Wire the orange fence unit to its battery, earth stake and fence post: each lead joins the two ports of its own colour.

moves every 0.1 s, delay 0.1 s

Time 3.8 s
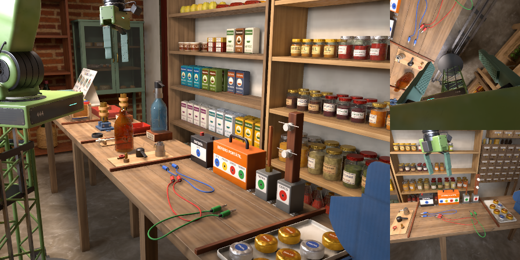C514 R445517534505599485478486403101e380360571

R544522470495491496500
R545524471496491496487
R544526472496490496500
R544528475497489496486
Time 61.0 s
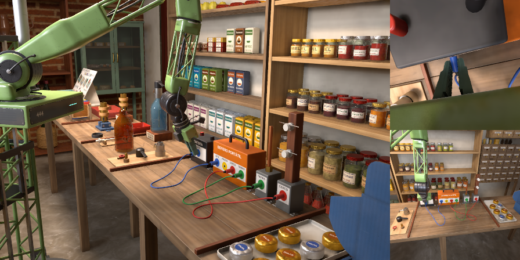C514 R503617612535591520550500413013e492445600

hold
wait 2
R504500502
R502500500
R500500500
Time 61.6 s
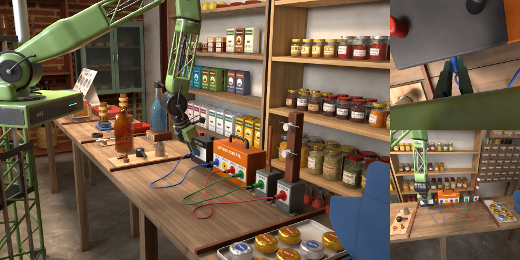C514 R503617612535591520550500413013e492444600

R500500500501500499512
hold
hold
hold
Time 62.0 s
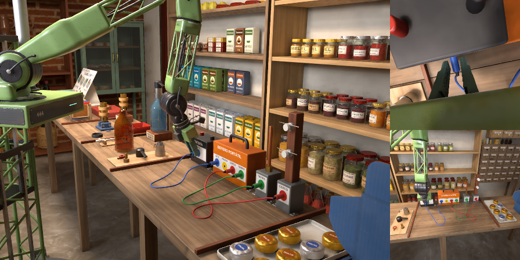C514 R503618612536591521550500413026e492445600

hold
hold
R498495499
R494488496500500500508
R489478491
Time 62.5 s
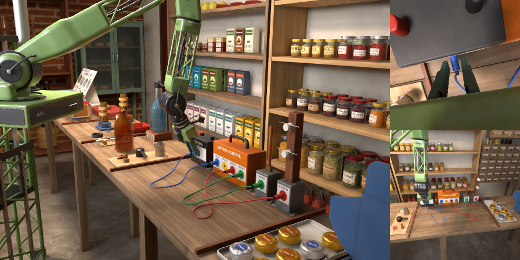C514 R502616612536591521550500413026e492444599

R485471486500500500531
R481467478
R478466471500500500537
R477465468
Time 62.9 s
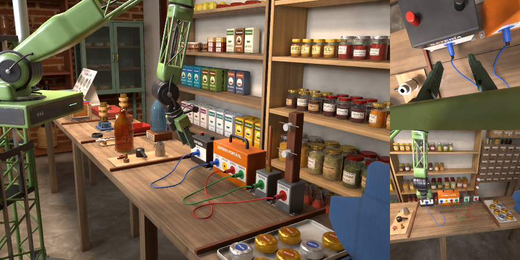C514 R496604604536591521550500413062e485433593

R477466469500500500530
R478469471
R481473474500500500517
R487480482
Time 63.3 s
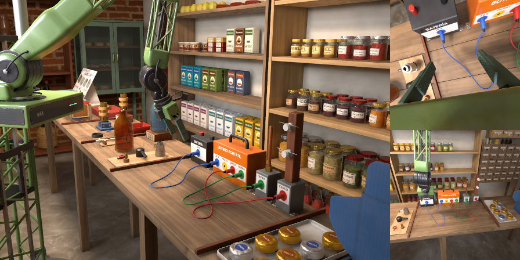C514 R486590591537591521550500413101e475419578

R492488489
R497496495
R499499498
hold
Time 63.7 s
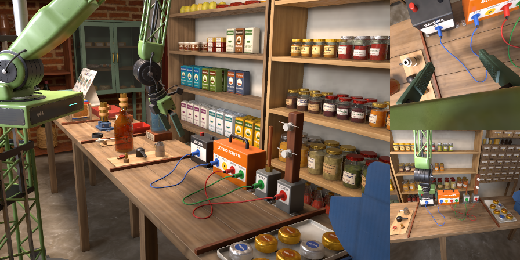C514 R483585587537591521550500413104e469412573

hold
hold
hold
hold
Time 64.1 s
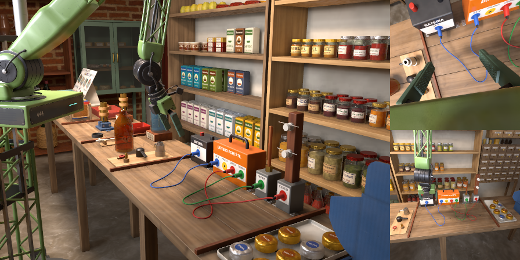C514 R483585587537591521550500413104e469412572

hold
hold
hold
hold
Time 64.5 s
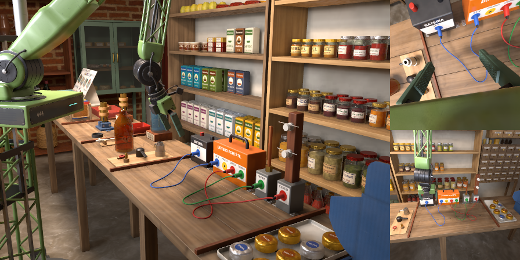C514 R483585587537591521550500413104e469412573

done
